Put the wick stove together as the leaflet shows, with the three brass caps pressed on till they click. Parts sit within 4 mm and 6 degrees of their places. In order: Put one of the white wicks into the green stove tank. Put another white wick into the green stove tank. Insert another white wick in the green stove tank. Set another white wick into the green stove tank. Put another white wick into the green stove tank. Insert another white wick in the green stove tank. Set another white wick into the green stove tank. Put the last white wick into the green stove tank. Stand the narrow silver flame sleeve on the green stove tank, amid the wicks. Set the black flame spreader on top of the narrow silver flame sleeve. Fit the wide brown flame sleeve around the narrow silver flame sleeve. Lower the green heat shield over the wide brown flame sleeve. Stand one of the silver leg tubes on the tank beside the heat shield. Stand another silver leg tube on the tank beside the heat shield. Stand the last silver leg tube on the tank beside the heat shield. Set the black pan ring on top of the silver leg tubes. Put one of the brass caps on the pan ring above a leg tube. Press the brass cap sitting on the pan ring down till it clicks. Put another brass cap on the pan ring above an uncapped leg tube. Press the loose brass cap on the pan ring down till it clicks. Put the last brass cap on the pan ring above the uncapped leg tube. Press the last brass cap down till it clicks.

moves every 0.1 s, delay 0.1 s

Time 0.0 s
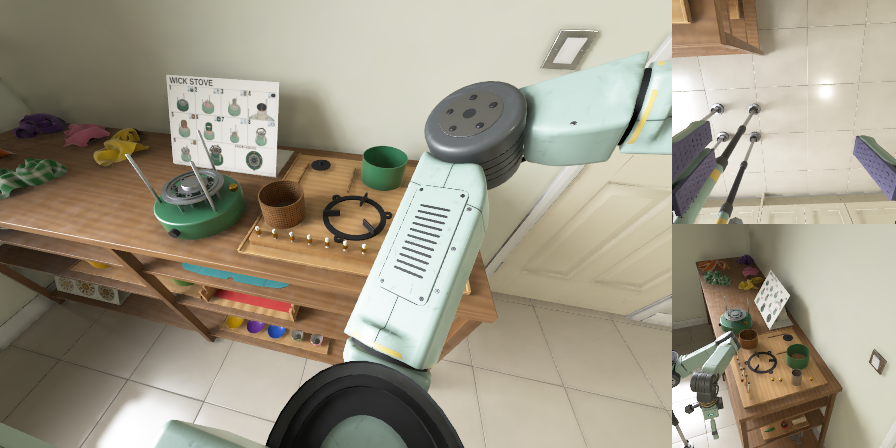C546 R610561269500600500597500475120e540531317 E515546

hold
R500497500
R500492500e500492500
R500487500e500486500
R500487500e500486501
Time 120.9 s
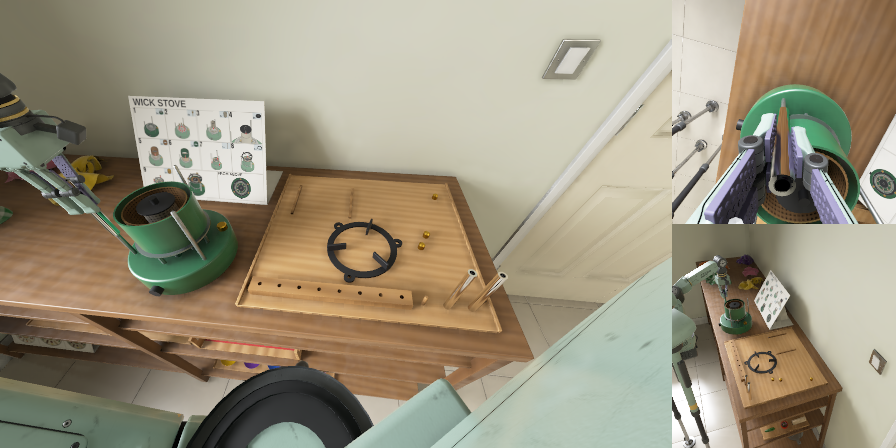C546 R381576334500600499483501599014e409540252 E472546

R500527500
R500522500
R500516500
R500510500
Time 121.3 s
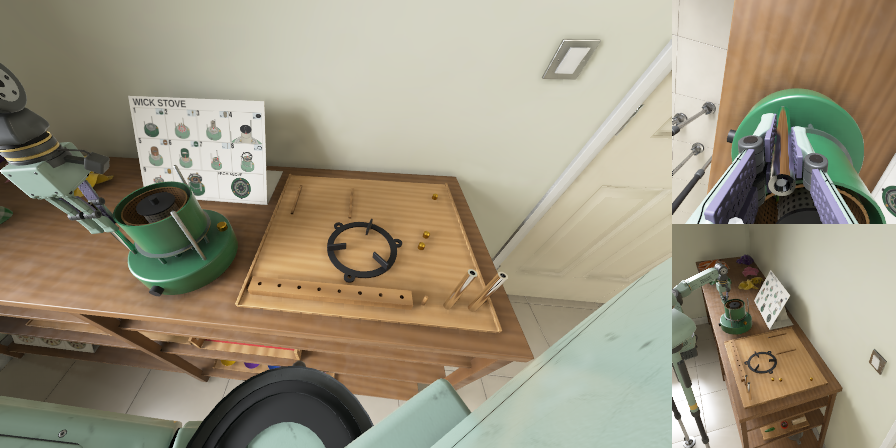C546 R382586334500600500483500599014e407545250 E472546

R500505500
hold
R500500500
hold
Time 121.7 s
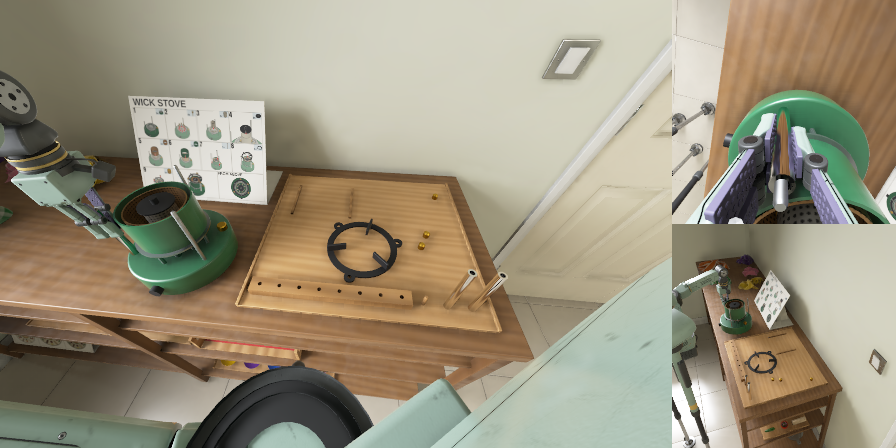C546 R381587334500600500483500599014e407545249 E472546

R500500500500500500510
R500500500500500500509
hold
hold
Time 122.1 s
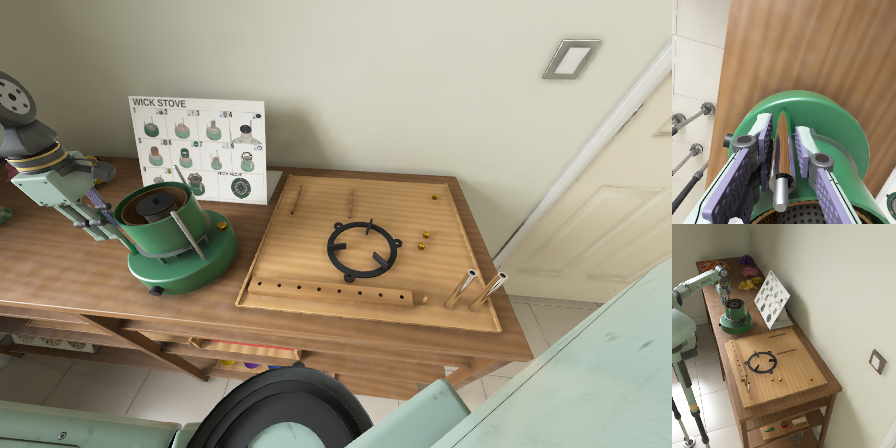C546 R381587334500600500483500599023e407545249 E472546

R500498500
R500487500
R500474500
R500461500
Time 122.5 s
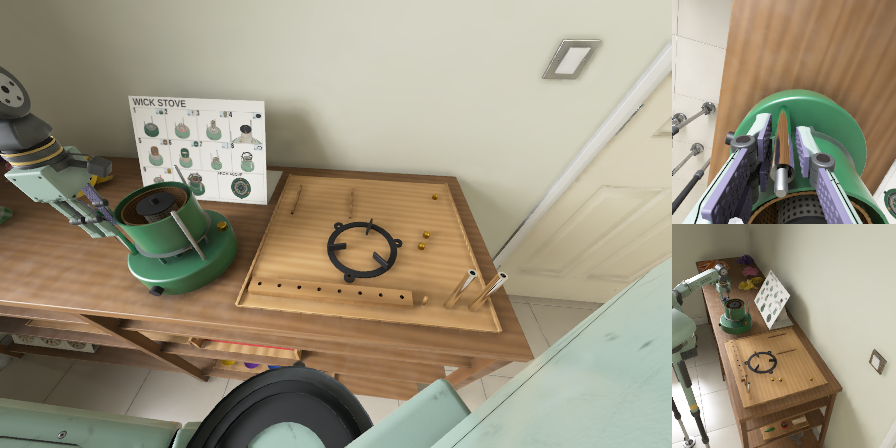C546 R381579334500600500483500599023e408543251 E472546

R500453500
R502451499
R506453498
R518455495499501500500
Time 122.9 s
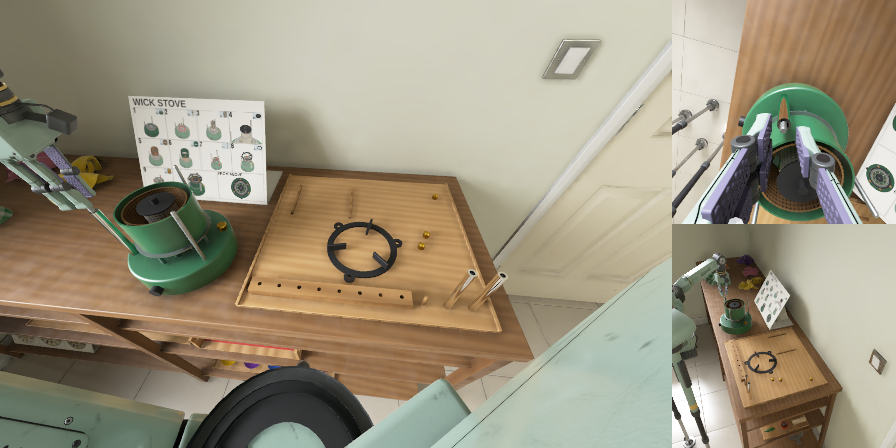C546 R383558333500600500484500599023e412534255 E472546

R531462492
R545477488500502501500e510481479
R556491485500502500500
R561499484500502499500e499500476
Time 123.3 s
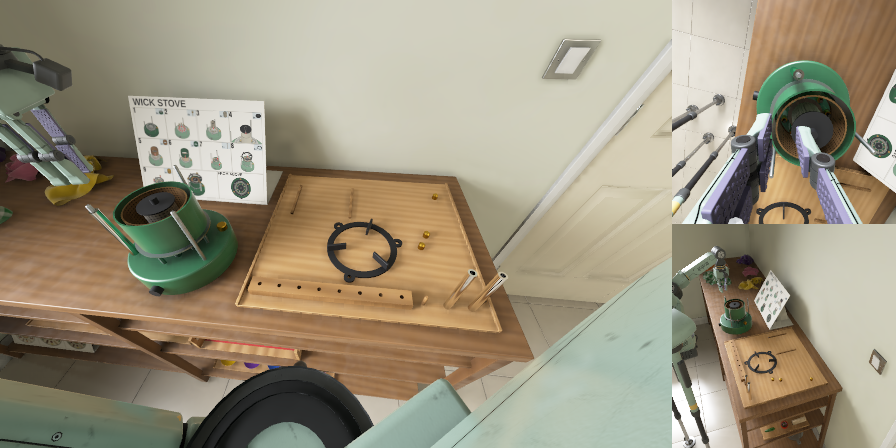C546 R401549329499600499486500599023e417525248 E472546

R561502485500502499500e495506482
R561505486500502499500e493511491
R562507488500502499500e494510497
R564509489499502499500
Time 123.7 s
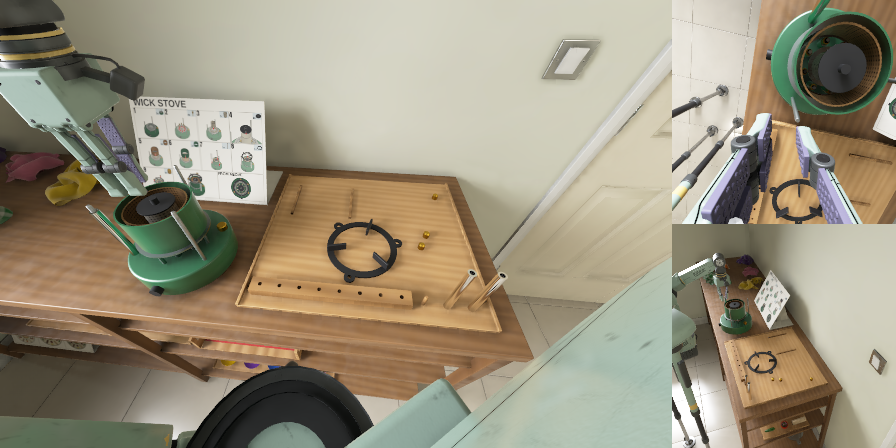C546 R428551323498600500489500599023e415529243 E472546

R564510490499502498500
R562512492500502498500
R562513493500502499500e501498513
R563514493500503499500e499501523
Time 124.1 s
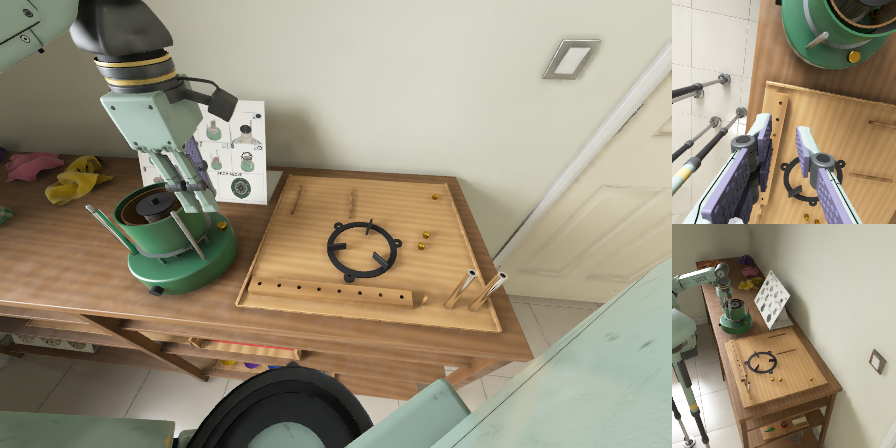C546 R456556319498600500492500600023e416526245 E472546

R563514493e498506533
R562514493500502498500e499510544
R562514494500502498500e504505547
R563514494500502498500e510505555
